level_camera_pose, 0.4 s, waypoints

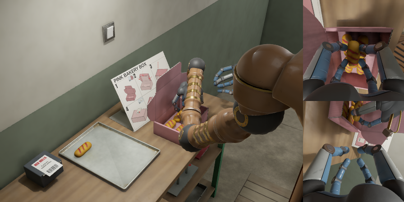R 372 935 1504, -82 56 14, -27 -58 77, 42, tips 0 -31 179, 30 0 179, 0 30 179, -30 0 179. L 187 1013 1384, -10 99 13, 98 8 18, 56, tips 0 36 179, 38 0 179, 0 -39 179, -37 0 179. Base. Camera 1936, 0 57 82, 100 0 0
R593734626418556514473442577042t500500500i500500500m500500500r500500500 L547753596490599513598508518056t500500500i500500500m500500500r500500500 B500500500

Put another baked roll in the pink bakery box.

Rt500500499 L546762597499600507598500518055i499500499r501500500
